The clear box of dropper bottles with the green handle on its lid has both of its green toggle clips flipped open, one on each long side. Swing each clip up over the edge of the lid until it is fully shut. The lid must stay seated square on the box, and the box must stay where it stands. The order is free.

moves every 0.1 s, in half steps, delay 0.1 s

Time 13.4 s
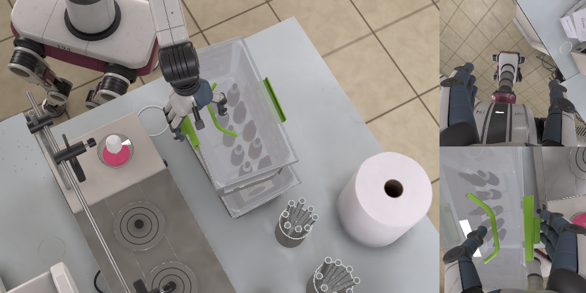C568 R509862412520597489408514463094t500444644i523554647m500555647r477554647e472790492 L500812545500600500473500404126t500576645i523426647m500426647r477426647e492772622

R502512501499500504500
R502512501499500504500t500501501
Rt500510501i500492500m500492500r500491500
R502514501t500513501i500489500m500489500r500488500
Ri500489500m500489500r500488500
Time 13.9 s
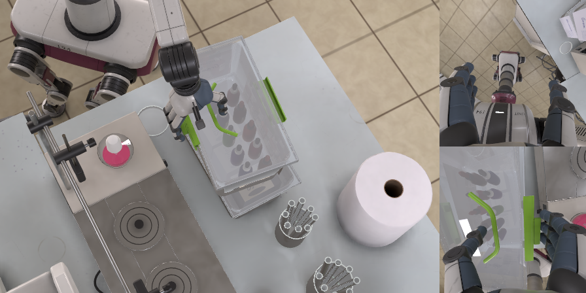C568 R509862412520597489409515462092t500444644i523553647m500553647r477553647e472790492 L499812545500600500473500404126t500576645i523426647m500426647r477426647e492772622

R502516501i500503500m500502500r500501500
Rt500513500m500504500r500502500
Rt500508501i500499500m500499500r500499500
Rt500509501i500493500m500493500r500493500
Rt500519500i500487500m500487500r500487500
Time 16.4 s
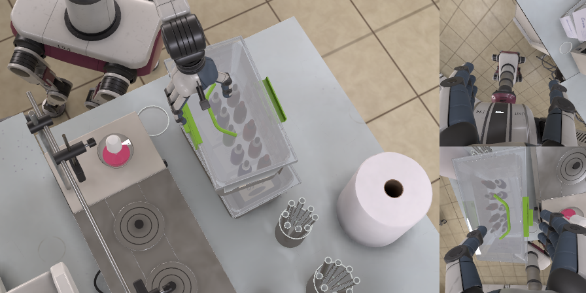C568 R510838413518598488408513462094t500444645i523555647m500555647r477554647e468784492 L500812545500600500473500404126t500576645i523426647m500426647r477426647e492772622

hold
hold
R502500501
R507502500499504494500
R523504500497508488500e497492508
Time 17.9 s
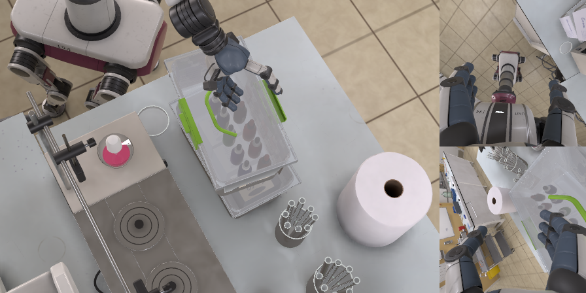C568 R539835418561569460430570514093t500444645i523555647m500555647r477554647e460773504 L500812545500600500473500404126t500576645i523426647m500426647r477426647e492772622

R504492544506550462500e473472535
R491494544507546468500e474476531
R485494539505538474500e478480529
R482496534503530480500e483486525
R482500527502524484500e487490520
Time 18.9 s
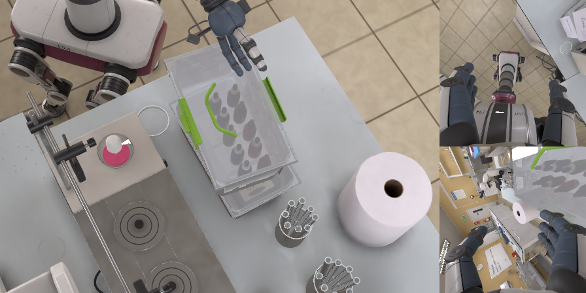C568 R537832433555548432481587546093t500444645i523555647m500555647r477554647e451764515 L500812545500600500473500404126t500576645i523426647m500426647r477426647e492772622

hold
R513510510500510503500e525516524
R526520522501518506500e534522518
R536526532502520507500e530520498
R537536534504524508500
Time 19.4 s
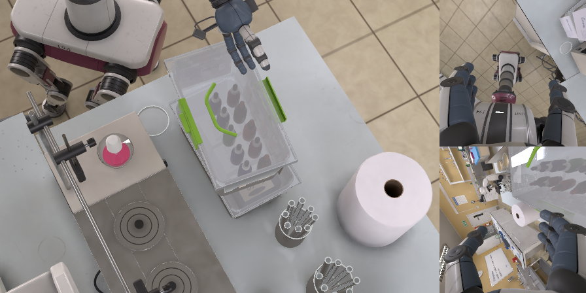C568 R540835436548549428483586547093t500444645i523555647m500555647r477554647e455767518 L500812545500600500473500404126t500576645i523426647m500426647r477426647e492772622

R540550536504532511500
R542562537504536511500
R540570536504538511500
R532566527504534511500
R521558519504526508500
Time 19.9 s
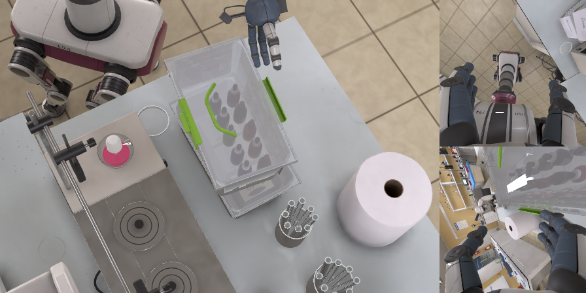C568 R550849445520556420490583555093t500444645i523554647m500555647r477554647e469779515 L500812545500600500473500404126t500576645i523426647m500426647r477426647e492772623

R510538510502516504500
hold
R502500501500502500500
hold
hold
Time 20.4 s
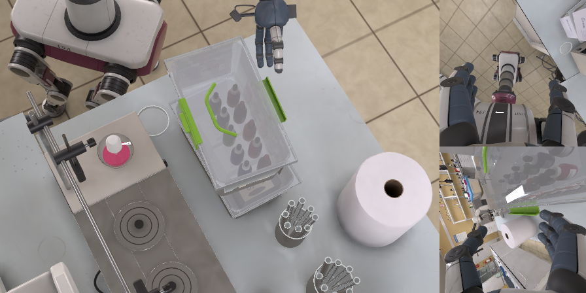C568 R552856447510557419493582557093t500444645i523554647m500555647r477554647e476789514 L500812545500600500473500404126t500576645i523426647m500426647r477426647e492772623

hold
R505530494500502500500
R507558488
R508560476500502500500
R506538466
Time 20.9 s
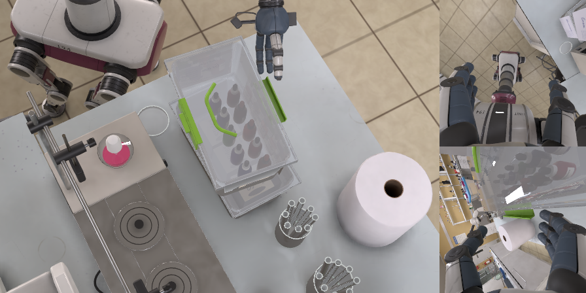C568 R553863445509558419493582557093t500444645i523554647m500555647r477554647e479793513 L500812545500600500473500404126t500576645i523426647m500426647r477426647e492772623

R504516462
R504502465
R510488477502504494500
R510478490506510489500
R505470496509518482500
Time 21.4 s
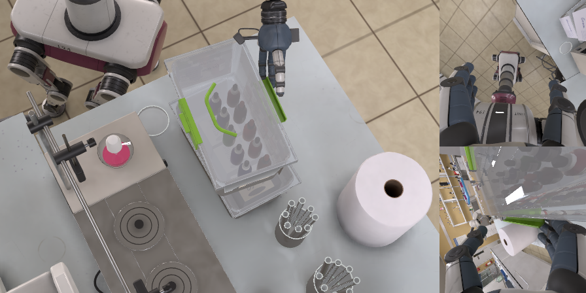C568 R555865437509558419497581558093t500444645i523554647m500555647r477554647e481798508 L500812545500600500473500404126t500576645i523426647m500426647r477426647e492772623

R498464496514524475500
R490464493515526474500
R485466491514526473500
R479470489514526473500i500499500
R473472489515526474500
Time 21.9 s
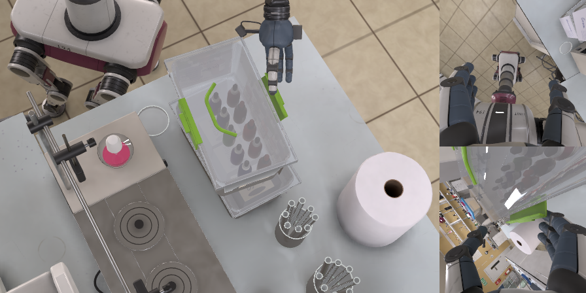C568 R553857436506566425527571564093t500444645i523555647m500555647r477554647e478794504 L500812545500600500473500404126t500576645i523426647m500426647r477426647e492772623

R469476488515526474500
R470484490515526474500i500498500
R489496489515526474500
R509506489515526474500
R512512484515526474500
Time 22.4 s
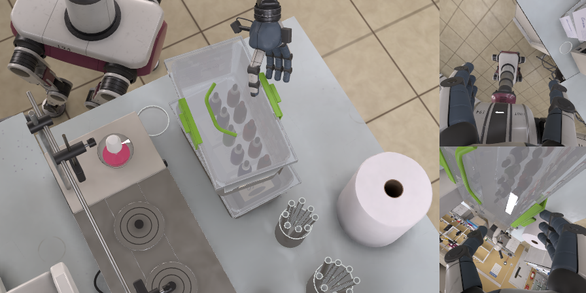C568 R547853433506574433558552563093t500444645i523554647m500555647r477554647e473787500 L499812545500600500473500404126t500576645i523426647m500426647r477426647e492772623

R505514481515526474500i500501500
R493512480514526473500
R490512480514526473500
R487514480515526474500
R487518480515526474500
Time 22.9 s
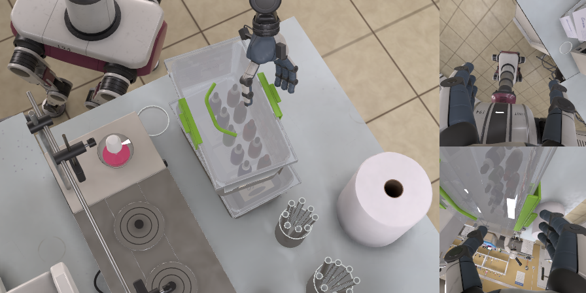C568 R547857428510581442583525550093t500444645i523554647m500555647r477554647e471788493 L500812545500600500473500404126t500576645i523426647m500426647r477426647e492772623

R486526479514526473500e482492474
R483532482514524475500
R489524489509516485500
hold
hold
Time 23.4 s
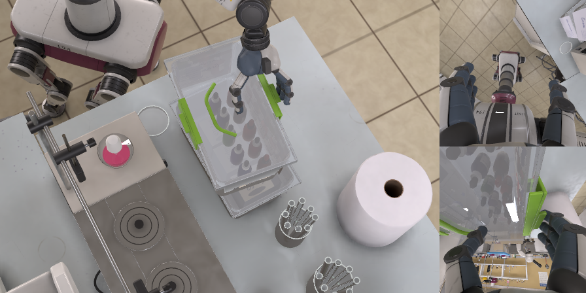C568 R544861425515583447593507536094t500444645i523554647m500555647r477554647e468787489 L499812546500600500473500404126t500576645i523426647m500426647r477426647e492772623

hold
hold
Rt500509501i500492500m500492500r500492500
Rt500512501i500489500m500501500r500489500
Rt500509501i500496500m500501500r500496500
Rt500508501i500499500m500496500r500501500
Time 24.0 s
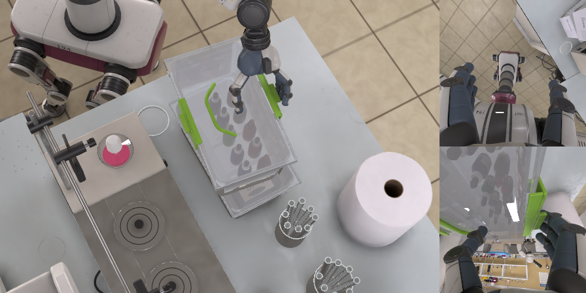C568 R544861425514583446593508536093t500445645i523550647m500555647r477548647e469787489 L500812546500600500473500404126t500576645i523426647m500426647r477426647e492772623

Rt500518500i500493500m500489500r500498500
Rt500530498i500487500m500484500r500490500
Rt500532497i500485500m500483501r500488500
Rt500533495i500483499m500480500r500487499
R498518496t500528495i500482499m500479499r500490499
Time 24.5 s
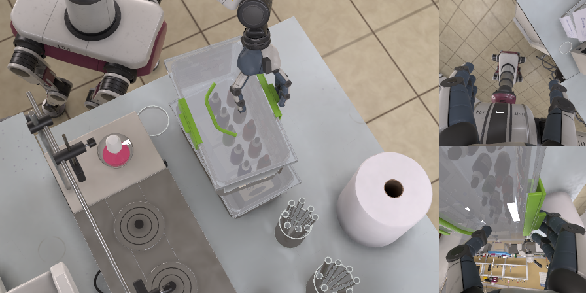C568 R544860425513583446593508536080t500455645i523548647m500553647r477540647e469788489 L500812546500600500473500404126t500576645i523426647m500426647r477426647e492772623

Rt500494501i500497500m500491500r500506500
Rt500486502i500498500m500491499
Rt500482502m500490499
Rt500482502m500490499
Rt500482502m500491500
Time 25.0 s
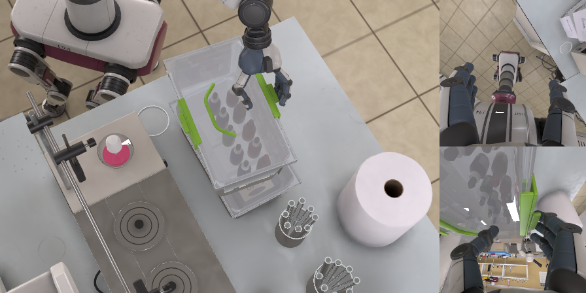C568 R545860425514583446593507536066t500463644i523542647m500546646r477542647e469787489 L500812546500600500473500404126t500576645i523426647m500426647r477426647e492772623

Rt500484501m500490500
Rt500487501
Ri500501500m500491500
Rm500491499
Rt500496500
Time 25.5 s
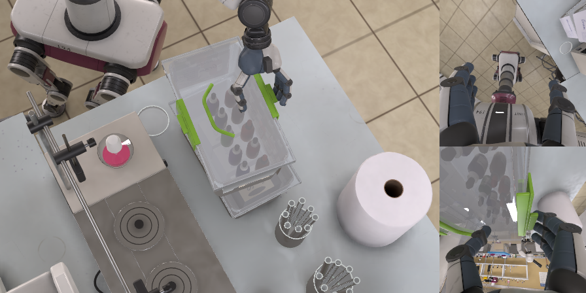C568 R545861425514583446593508536075t500451645i523542647m500543647r477542647e469787489 L500812546500600500473500404126t500576645i523426647m500426647r477426647e492772623

Rt500498500
Rt500500501
R495514494t500494500i500507500m500500501r500507500
R501504496t500484499i500515500m500510501r500515500
R507492498t500475498i500522500m500522501r500522500
R516474502t500468494i500521501m500527500r500522501
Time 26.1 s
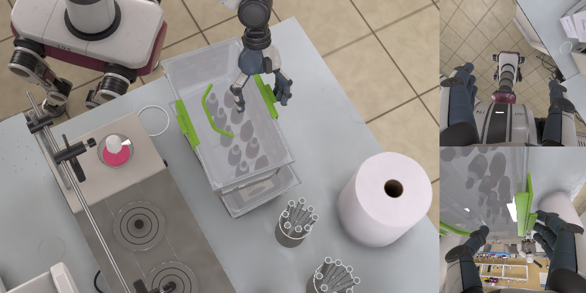C568 R545861425514584447593508536083t500445645i523549647m500545647r477549647e469788489 L500812546500600500473500404126t500576645i523426647m500426647r477426647e492772623

R517458508t500484498m500519499r500514500
R508440506t500497501i500509500m500511499r500509500
R496424499i500505499m500506499r500505499
R480412490t500504502
R470410487
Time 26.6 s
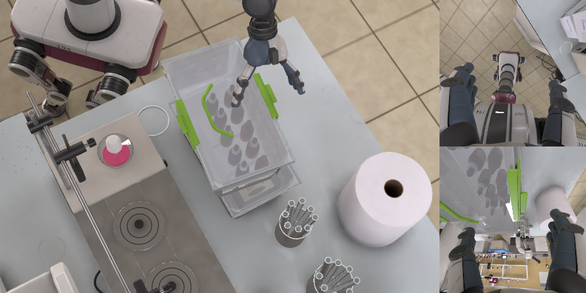C568 R547848426515584447593506536126t500422644i523572647m500573647r477573647e467786489 L500812545500600500473500404126t500576645i523426647m500426647r477426647e492772623

R469422488
R472444491
R485472493
R495492496
hold
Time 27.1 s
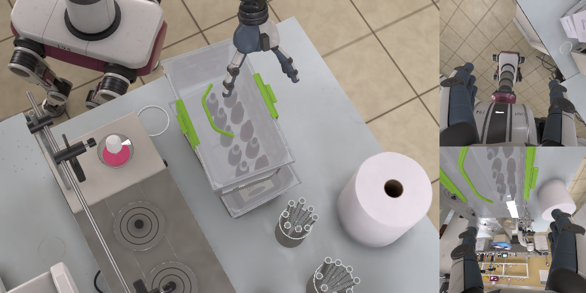C568 R540831423515584448593506536126t500424645i523574647m500574646r477574647e460778488 L500812545500600500473500404126t500576645i523426647m500426647r477426647e492772623

hold
hold
hold
R500500500
hold
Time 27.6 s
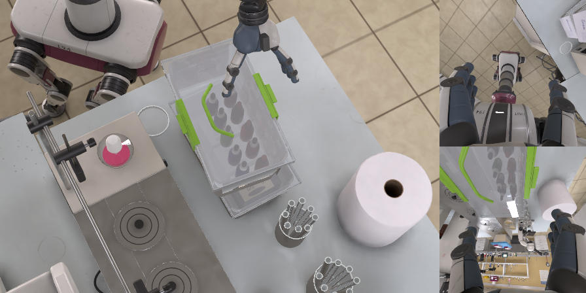C568 R540832423515584448593506536126t500424645i523574647m500574646r477574647e460779488 L500812545500600500473500404126t500576645i523426647m500426647r477426647e492772623

hold
hold
hold
hold
hold
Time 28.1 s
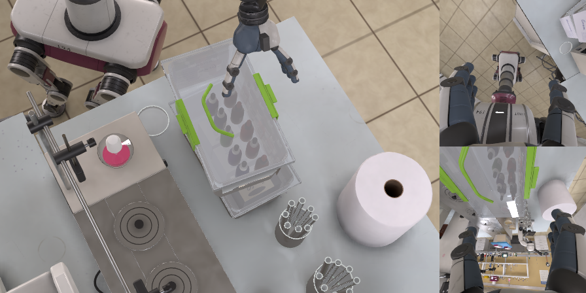C568 R540831423515584448593506536126t500424645i523574647m500574646r477574647e460779488 L500812545500600500473500404126t500576645i523426647m500426647r477426647e492772623

done
